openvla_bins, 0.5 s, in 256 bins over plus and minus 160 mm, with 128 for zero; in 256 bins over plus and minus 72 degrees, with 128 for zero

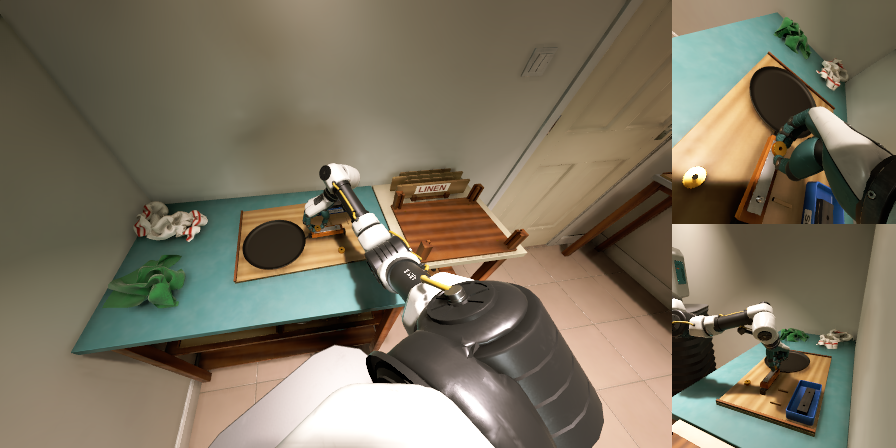R -68 10 829, 0 67 74, -98 14 -12, 17, tips 14 30 123, 24 63 125, 6 62 124, -10 42 56, -22 41 51. Base. Head -38 47. Camera 1493, 1 -67 -74

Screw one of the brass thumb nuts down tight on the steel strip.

129 128 128 127 193 199 6 129 128 129 128 127 127 128 128 128 128 128 128 128 128 128 128 128 128 128 128
